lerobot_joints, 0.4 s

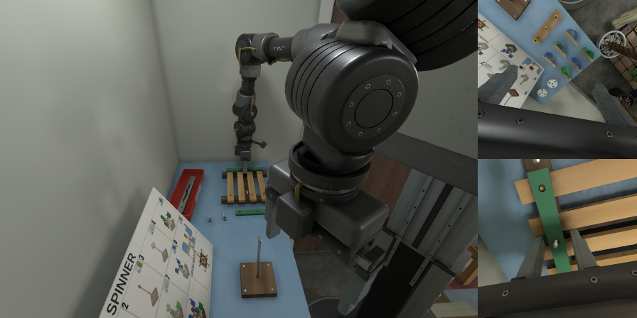R joints 4 90 -91 90 -3 0 121, 85 -670 52, 0 0 -100, 52 86 0, 38. L joints 134 -9 -131 104 -33 32 -157, 457 -8 423, 0 0 -100, 0 100 0, 110. Torso joints 936. Base. Camera 628 102 687, -47 -71 -53, -83 56 -1
{"right_j1.pos": 4.4, "right_j2.pos": 89.8, "right_j3.pos": -91.1, "right_j4.pos": 89.7, "right_j5.pos": -3.4, "right_j6.pos": 0.3, "right_j7.pos": 121.1, "right_grip.pos": 35, "left_j1.pos": 134.2, "left_j2.pos": -9.2, "left_j3.pos": -131.4, "left_j4.pos": 103.7, "left_j5.pos": -33.4, "left_j6.pos": 32.5, "left_j7.pos": -156.9, "left_grip.pos": 100, "t1.pos": 935.9, "forward.pos": 0.0, "left.pos": 0.0, "turn_left.pos": 0.0}

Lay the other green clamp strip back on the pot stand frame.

{"right_j1.pos": 5.4, "right_j2.pos": 95.3, "right_j3.pos": -89.0, "right_j4.pos": 101.1, "right_j5.pos": -6.5, "right_j6.pos": -5.7, "right_j7.pos": 121.9, "right_grip.pos": 35, "left_j1.pos": 134.1, "left_j2.pos": -9.2, "left_j3.pos": -131.4, "left_j4.pos": 103.7, "left_j5.pos": -33.4, "left_j6.pos": 32.5, "left_j7.pos": -157.0, "left_grip.pos": 100, "t1.pos": 935.8, "forward.pos": -0.1, "left.pos": 0.0, "turn_left.pos": 0.0}
